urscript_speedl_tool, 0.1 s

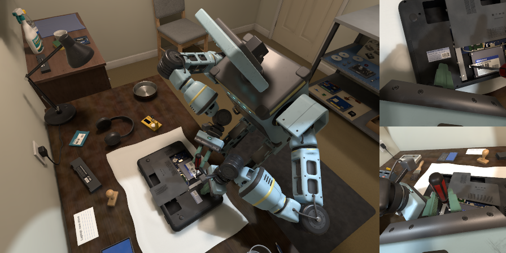R 48 766 474, -47 49 -73, -84 1 54, 26. L 74 871 399, -43 90 -5, -13 -1 99, 0. Base. Camera 923, 1 75 66, 100 -2 0

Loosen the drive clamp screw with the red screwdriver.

speedl(in_tool([0.000, 0.006, 0.000, 0.52, 0.01, -0.27]), a=5) # right
rq_move(254) # right
speedl(in_tool([0.000, 0.000, 0.000, 0.00, 0.00, 0.00]), a=5) # left
rq_move(255) # left
set_base([0.000, 0.000, 0.00])
